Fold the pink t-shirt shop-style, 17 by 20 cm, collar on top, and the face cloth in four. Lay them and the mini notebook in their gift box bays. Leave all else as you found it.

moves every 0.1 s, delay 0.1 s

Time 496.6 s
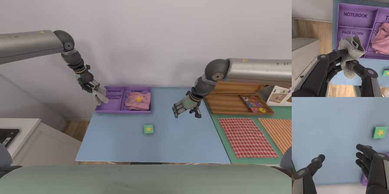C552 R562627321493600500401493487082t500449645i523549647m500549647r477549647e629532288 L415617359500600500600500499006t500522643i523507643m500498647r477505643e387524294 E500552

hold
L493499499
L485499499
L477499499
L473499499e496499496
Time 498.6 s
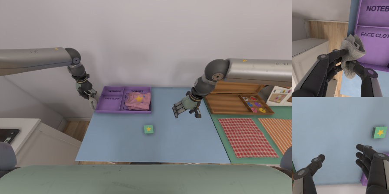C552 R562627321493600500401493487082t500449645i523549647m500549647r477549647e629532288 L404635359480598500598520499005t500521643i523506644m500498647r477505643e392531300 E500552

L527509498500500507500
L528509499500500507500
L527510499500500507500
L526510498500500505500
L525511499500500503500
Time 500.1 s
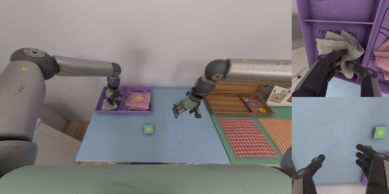C552 R562627321493600500401493487082t500449645i523549647m500549647r477549647e629532288 L441653359474597500597526499005t500520643i523506644m500497648r477505643e417542316 E500552

Lt500479491
hold
L499499499
hold
L499500499
L498500499
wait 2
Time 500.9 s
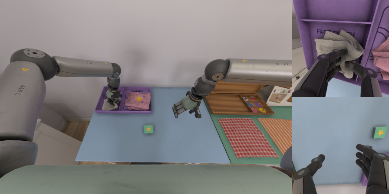C552 R562627321493600500401493487082t500449645i523549647m500549647r477549647e629532288 L440653359474597500597526499005t500520643i523506644m500497648r477505643e417542316 E500552

hold
L499500499
L497501500
L495502501
L494502501500500501500
L494503502
L494503502
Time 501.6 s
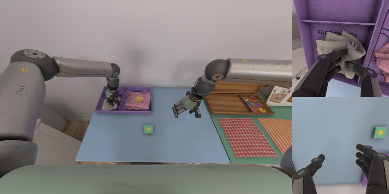C552 R562627321493600500401493487082t500449645i523549647m500549647r477549647e629532288 L439654360473596500596527499005t500520643i523506644m500497648r477505643e417543316 E500552

L495503501
L496502500501500501500
L497502500
hold
hold
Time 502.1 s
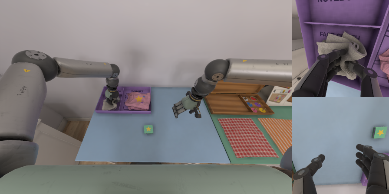C552 R561627321493600500401493487082t500449645i523549647m500549647r477549647e628532289 L437655361473596500596527499005t500520643i523506644m500497648r477505643e416543316 E500552

L499501499
Li500507496
L499500499500500499500t500486495i500497499m500507495r500497500
L499500499500500498500t500499500i500486501m500489499r500481503
L498499499500500498500t500509502i500473503m500481500r500476503
L498499499500500498500t500512502i500475502m500483498r500471502
L499499499500500497500t500513502i500479501m500481499r500477501
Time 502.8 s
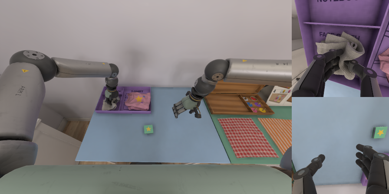C552 R562627321493600500401493487082t500449645i523549647m500549647r477549647e628532288 L437654361475597500597525499018t500521643i523490646m500486647r477488646e415543315 E500552

L500498499500500497500t500511501i500486500m500488499r500487500
L501495499500500497500t500508501m500493500r500495500
L502492499500500497500t500506501
L502489499500500496500t500501500r500501500
L502486498500500495500t500497500
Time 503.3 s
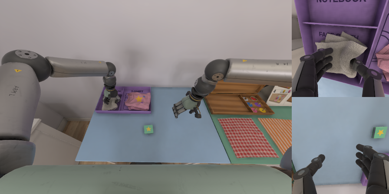C552 R562627321493600500401493487082t500449645i523549647m500549647r477549647e629532288 L438652361480598500598520499044t500534645i523472646m500472646r477471646e411541313 E500552

L501484498500500494500t500496499
L500482499500500493500
L499482499500500493500t500497500
L498482498500500494500
L497483498500500494500
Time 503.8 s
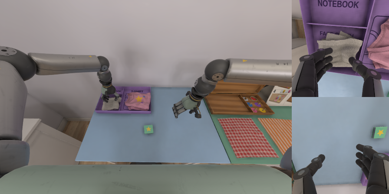C552 R562627321493600500401493487082t500449645i523549647m500549647r477549647e629532288 L438644360492600500600508499041t500531645i523472646m500472646r477472646e403536309 E500552

L496485498500500494500
L496488498500500496500
L497491498500500497500
L498495498
hold
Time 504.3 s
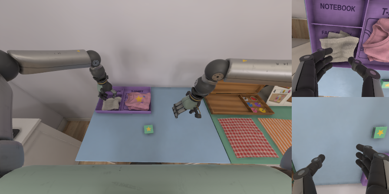C552 R562627321493600500401493487082t500449645i523549647m500549647r477549647e629532288 L437637360500600500600500499040t500530645i523472646m500472646r477472646e397534305 E500552

hold
hold
hold
L501499499
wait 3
L497499503500500503500t500504500i500497501m500496501r500496501
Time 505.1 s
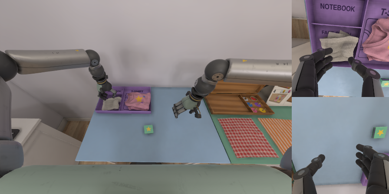C552 R562627321493600500401493487082t500449645i523549647m500549647r477549647e629532288 L437637360500600500600500499040t500530645i523472646m500472646r477472646e398534305 E500552

L493500509500500506500t500507500i500493501m500493501r500493501
L490501514500500509500t500511500i500490500m500490500r500489500
L488502516500500512500t500512500i500488500m500489500r500488500
L488503517500500514500t500513500i500488500m500488500r500488500
L488505517501500515500t500513500i500488500m500488500r500488500
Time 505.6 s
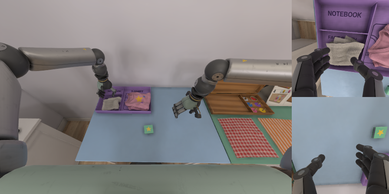C552 R562627321493600500401493487082t500449645i523549647m500549647r477549647e629532288 L432638366485599500599515499060t500540645i523461647m500462647r477461647e409534312 E500552

L490507515501500516500t500513500i500489500m500488500r500489500
L492508513500500516500t500509500
L494509509500500514500
L496511506501500512500
L496514503501500508500
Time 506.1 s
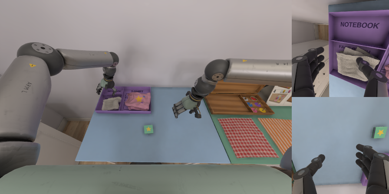C552 R561627321493600500401493487082t500449645i523549647m500549647r477549647e628532288 L427643374459591500591541499087t500553645i523449647m500448647r477449647e428540318 E500552

L497517503
L498517501
L499513499
L499506499
hold
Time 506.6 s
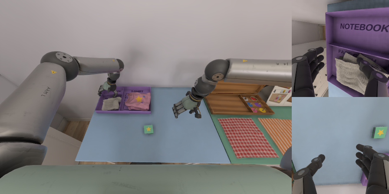C552 R562627321493600500401493487082t500449645i523549647m500549647r477549647e629532288 L426651375454589500589546499087t500553645i523449647m500448647r477449647e432546319 E500552

L500500499
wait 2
L500500499
L500501499
L501503499
L502504499
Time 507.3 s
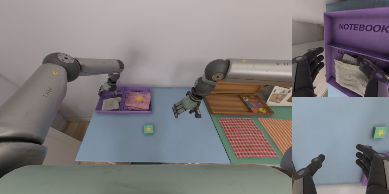C552 R562627321493600500401493487082t500449645i523549647m500549647r477549647e629532288 L426651376454589500589546499087t500553645i523449647m500448647r477449647e433547320 E500552

L502504499
hold
L498501499
L496501498
L493501497t500503500
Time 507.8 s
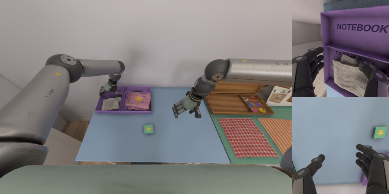C552 R562627321493600500401493487082t500449645i523549647m500549647r477549647e628532288 L426653376455589500589545499086t500552645i523449647m500448647r477449647e433548320 E500552

L491500497t500502500
L489500497t500502500
L488500496t500501500
L488500496t500501500
L488501496t500500499
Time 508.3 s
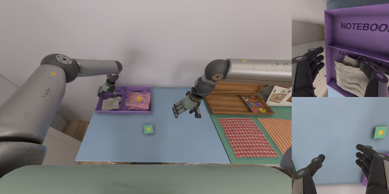C552 R561627321493600500401493487082t500449645i523549647m500549647r477549647e628532288 L422653375455589500589545499089t500555645i523449647m500448647r477449647e429547319 E500552

L489501496
L490500496
L491500497t500499500
L493500498
L496500498t500498501
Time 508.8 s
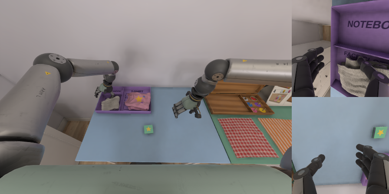C552 R562627321493600500401493487082t500449645i523549647m500549647r477549647e629532288 L418653374455589500589545499089t500555644i523449647m500448647r477449647e426547318 E500552

hold
hold
L497500497
L495500496
L494500495
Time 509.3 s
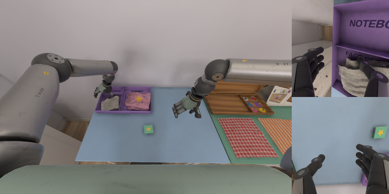C552 R562627321493600500401493487082t500449645i523549647m500549647r477549647e628532288 L417653373455589500589545499088t500554645i523449647m500448647r477449647e424546318 E500552

L493500495t500499500
L492500494
L491500494
L490500494
L490500494
